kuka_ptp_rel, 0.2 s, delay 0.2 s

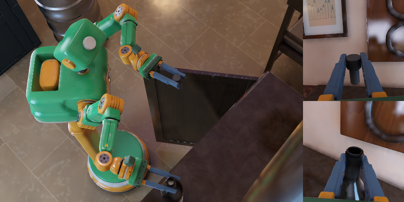R joints 146 2 82 87 113 80 -84, 400 -486 1466, 94 -29 -18, -30 -95 0, 28. L joints 134 4 -84 89 -147 53 93, 425 -163 1539, 78 -59 23, -61 -79 4, 27. Torso joints 936. Camera 423 -767 2712, -7 41 -91, 100 -1 -8

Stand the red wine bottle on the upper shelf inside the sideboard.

R: PTP_REL {A1 2.00, A2 3.36, A3 1.56, A4 -6.60, A5 -1.10, A6 4.92, A7 0.55}
R: GRIP(0.0)
L: PTP_REL {A1 -0.09, A2 -0.21, A3 -0.07, A4 -0.33, A5 -0.05, A6 -0.16, A7 -0.04}
L: GRIP(0.2)
